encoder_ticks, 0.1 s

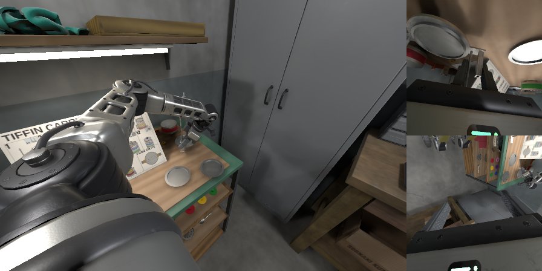R joints 150 89 -93 124 -35 103 -127, 223 -259 1268, 11 52 -85, -13 85 50, 110. L joints 93 65 -115 84 -103 102 -26, 360 516 941, -44 44 -79, -70 -71 0, 27. Torso joints 464. Base. Head 49 35. Camera 98 66 1353, 54 61 -58, 75 -66 0
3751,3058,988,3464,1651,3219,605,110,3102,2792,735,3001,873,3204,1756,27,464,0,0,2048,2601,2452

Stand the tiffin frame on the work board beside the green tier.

3752,3059,989,3464,1651,3220,605,110,3116,2830,726,3098,816,3195,1724,0,464,0,0,2048,2600,2452
